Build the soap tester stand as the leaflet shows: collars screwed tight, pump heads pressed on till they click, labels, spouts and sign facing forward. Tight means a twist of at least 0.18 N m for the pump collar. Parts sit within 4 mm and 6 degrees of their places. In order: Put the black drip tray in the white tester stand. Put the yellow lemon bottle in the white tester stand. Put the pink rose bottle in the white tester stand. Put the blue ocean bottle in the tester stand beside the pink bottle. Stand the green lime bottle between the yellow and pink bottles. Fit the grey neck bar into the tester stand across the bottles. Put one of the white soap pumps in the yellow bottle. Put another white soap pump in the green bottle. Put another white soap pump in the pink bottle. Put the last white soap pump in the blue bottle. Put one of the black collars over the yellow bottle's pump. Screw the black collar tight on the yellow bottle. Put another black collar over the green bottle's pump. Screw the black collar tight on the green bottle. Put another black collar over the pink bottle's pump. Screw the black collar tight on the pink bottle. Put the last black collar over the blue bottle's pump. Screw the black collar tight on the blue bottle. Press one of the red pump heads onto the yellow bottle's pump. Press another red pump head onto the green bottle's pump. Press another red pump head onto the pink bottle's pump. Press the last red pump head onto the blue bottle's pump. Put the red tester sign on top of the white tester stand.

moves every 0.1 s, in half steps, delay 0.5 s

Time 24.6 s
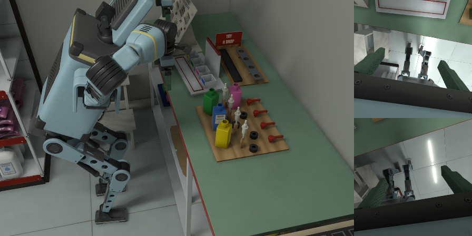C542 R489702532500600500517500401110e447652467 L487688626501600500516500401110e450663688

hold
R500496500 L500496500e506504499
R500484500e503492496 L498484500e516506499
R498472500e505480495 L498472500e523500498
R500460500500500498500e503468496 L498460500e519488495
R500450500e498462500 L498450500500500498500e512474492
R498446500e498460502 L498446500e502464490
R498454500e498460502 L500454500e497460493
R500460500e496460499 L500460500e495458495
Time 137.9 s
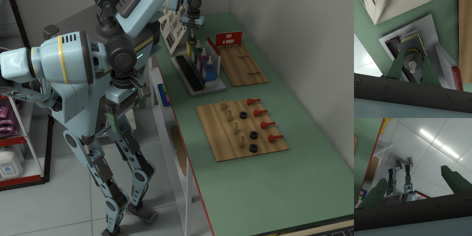C542 R466667436500600499445500417110e390616420 L522736675500600500591500458035e446670662

L501500498497604501500e502506501
L501500498497604501500
L498500499498604499500
L498502499498604499500e498506499
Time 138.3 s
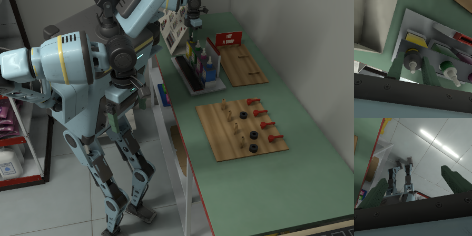C542 R466667436500600499445500417110e390616420 L522736675501600501533500406035e446671662

L499502497497598501500
L501500498497562501500
hold
hold
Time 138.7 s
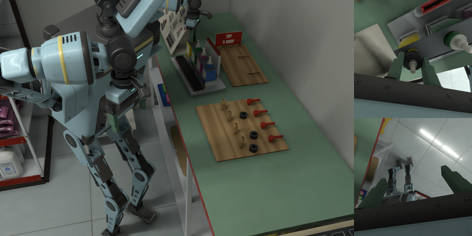C542 R466667436500600499445500417110e391616420 L522737674500600501456501410035e446671662

hold
L498500499500500500510
hold
hold
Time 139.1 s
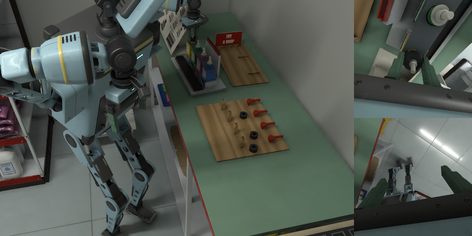C542 R466667436500600499445500417110e390616420 L522737674501600500415501448035e445672662

hold
L502500501499476502500
L502500501499434502500e499504502
L500500500500406500500
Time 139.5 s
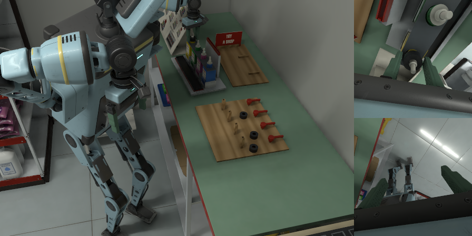C542 R466667436500600499445500417110e390616420 L522737674501600501415501448045e445672662

L499500502502396501500
L497500501502394501500e500500500
L500500500500396500500
L500500500500396500500
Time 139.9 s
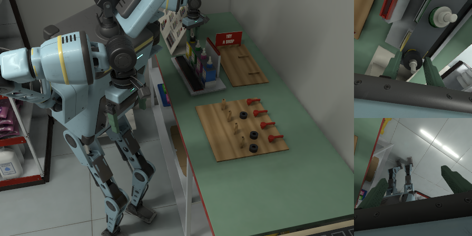C542 R466667436500600499445500417110e390616420 L522737674500600500423500436045e446671662

L500500500502396501500e500498500
L501500498502396501500
L500500500500396500500e500502500
L500500500500396500500
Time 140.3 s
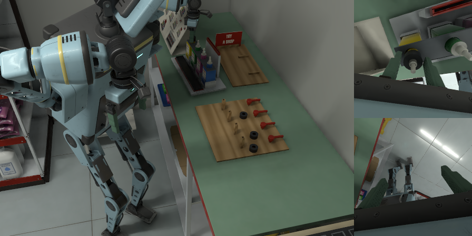C542 R466667436500600499445500417110e390616420 L522737674500600500491500400045e446671663

L500500500502394501500e500500500
L500500500502396501500
L500500500500396500500
L500500500500396500500e500498500
